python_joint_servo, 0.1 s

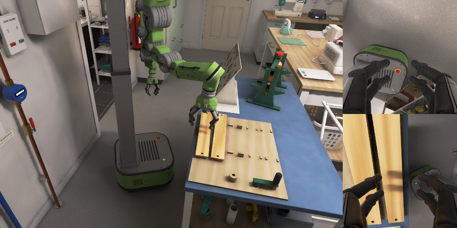R joints 68 -17 84 40 121 143 -101, 224 -583 932, -6 3 -100, -91 42 7, 68, tips 18 -42 147, 18 42 147, -18 42 146, -18 -42 146. L joints 74 -3 -7 71 154 87 -88, 134 388 553, -6 -20 -98, 98 19 -10, 40, tips 18 28 147, 18 -27 147, -18 -27 147, -18 27 147. Torso joints 730. Base. Camera -126 -1400 1574, 20 80 -56, 98 -22 3
right.servo_j([1.189, -0.290, 1.472, 0.696, 2.113, 2.499, -1.756])
right.gripper.move(0.068)
right.move_thumb(0.018, -0.042, 0.147)
right.move_index(0.018, 0.042, 0.147)
right.move_middle(-0.018, 0.042, 0.146)
right.move_ring(-0.018, -0.042, 0.146)
left.servo_j([1.293, -0.045, -0.126, 1.242, 2.696, 1.522, -1.538])
left.gripper.move(0.040)
left.move_thumb(0.018, 0.028, 0.147)
left.move_index(0.018, -0.027, 0.147)
left.move_middle(-0.018, -0.027, 0.147)
left.move_ring(-0.018, 0.027, 0.147)
torso.move(0.730)
base.move(0.000, 0.000, 0.000)

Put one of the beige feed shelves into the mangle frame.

right.servo_j([1.195, -0.301, 1.459, 0.729, 2.139, 2.482, -1.744])
right.move_thumb(0.018, -0.041, 0.147)
right.move_index(0.018, 0.041, 0.147)
right.move_middle(-0.018, 0.041, 0.146)
right.move_ring(-0.018, -0.041, 0.146)
left.move_thumb(0.018, 0.029, 0.147)
left.move_index(0.018, -0.028, 0.147)
left.move_middle(-0.018, -0.028, 0.147)
left.move_ring(-0.018, 0.028, 0.147)
